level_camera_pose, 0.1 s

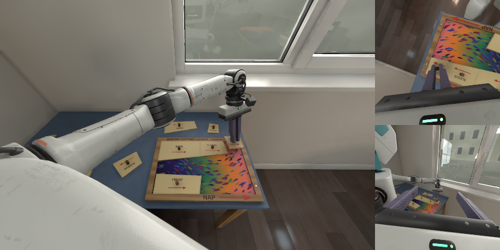R 435 64 -89, -47 13 87, 88 8 46, 128. L 211 460 360, 17 93 -32, -89 0 -46, 12. Base. Head 26 46. Camera 533, 0 72 70, 100 0 0
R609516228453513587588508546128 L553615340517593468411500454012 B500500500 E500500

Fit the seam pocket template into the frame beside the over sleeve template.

L554616339516594469411500454000 E499499
